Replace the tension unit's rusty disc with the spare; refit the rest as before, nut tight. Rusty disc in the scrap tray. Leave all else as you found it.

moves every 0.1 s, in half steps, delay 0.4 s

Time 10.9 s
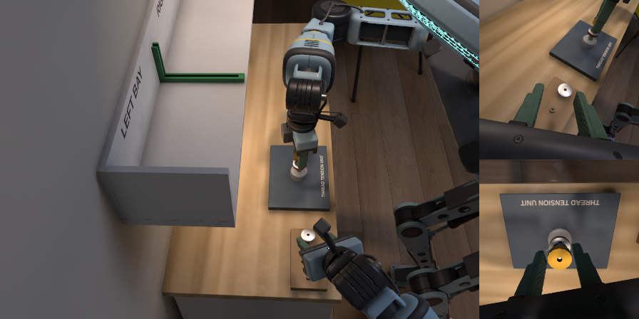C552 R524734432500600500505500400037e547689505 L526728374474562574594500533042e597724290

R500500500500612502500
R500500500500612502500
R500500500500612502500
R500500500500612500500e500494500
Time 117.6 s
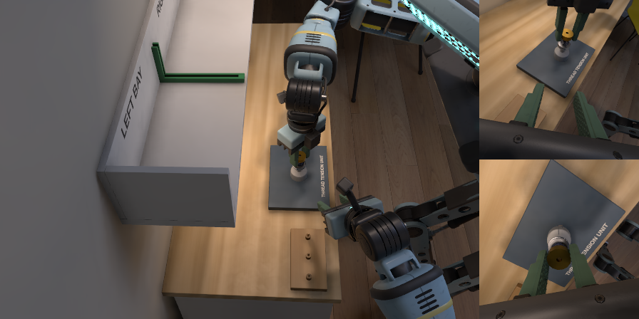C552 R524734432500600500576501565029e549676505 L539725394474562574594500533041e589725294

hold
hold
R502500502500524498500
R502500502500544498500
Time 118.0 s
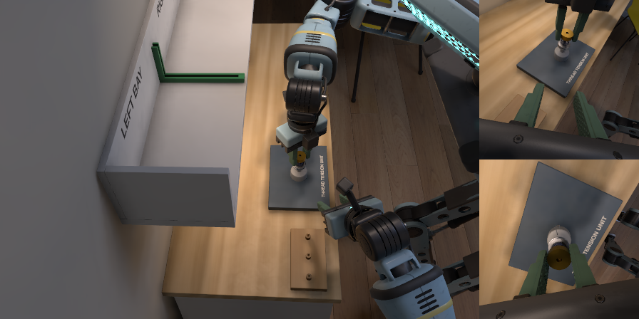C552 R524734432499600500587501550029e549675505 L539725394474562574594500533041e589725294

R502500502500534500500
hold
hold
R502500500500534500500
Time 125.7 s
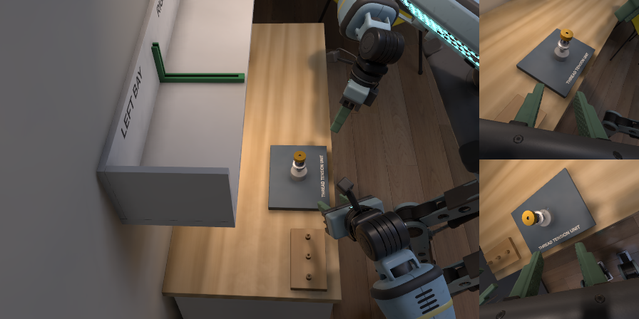C552 R546717443462591480532533589044e563667531 L539725394474562574594500533041e589725294

hold
hold
hold
hold
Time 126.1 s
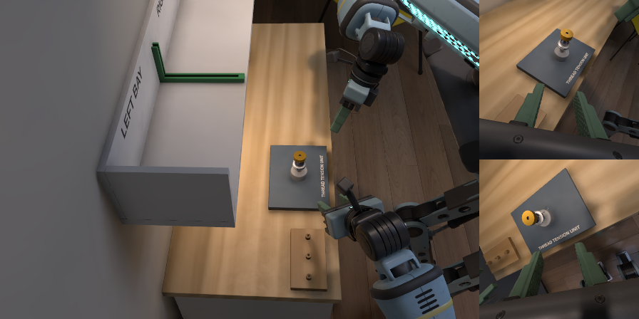C552 R546717443463591480532533589044e563667531 L539725394474562574594500533041e589725294

hold
hold
hold
hold
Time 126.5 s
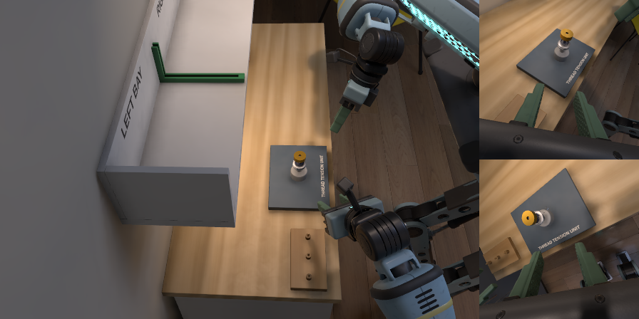C552 R546717443463591480532532589044e563667531 L539725394474562574594500533041e589725294

done
